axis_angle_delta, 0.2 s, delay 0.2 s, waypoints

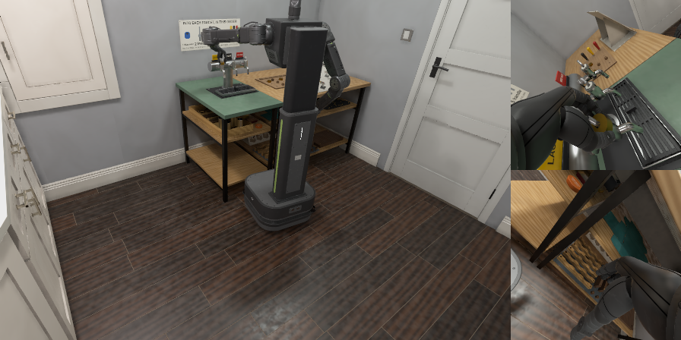R 164 -299 601, -7 -18 -98, 99 13 -10, 81, tips 13 -10 103, 18 89 104, 3 90 105, -10 90 102, -24 88 86. L 618 205 991, 0 -1 -100, -30 95 -1, 31, tips 21 -18 104, 20 -62 105, 4 -62 105, -8 -35 48, -18 -35 43. Base. Camera -1463 990 1515, 74 -39 -55, -44 -90 5

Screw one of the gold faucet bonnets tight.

right position: -0.1 0.0 0.0; rotation: 0.16 -0.80 -0.58 0.6; thumb: 0.0 0.0 0.0; index: 0.0 0.0 0.0; middle: 0.0 0.0 0.0; ring: 0.0 0.0 0.0; little: 0.0 0.0 0.0
left position: 0.0 0.0 -0.1; rotation: -0.05 0.26 0.97 0.4; gripper: 3.8; thumb: -0.4 0.5 0.0; index: 0.0 -0.3 0.0; middle: 0.0 -0.3 0.0; ring: -0.1 0.0 0.2; little: 0.0 0.1 0.2
base: 0.0 0.0 0.0
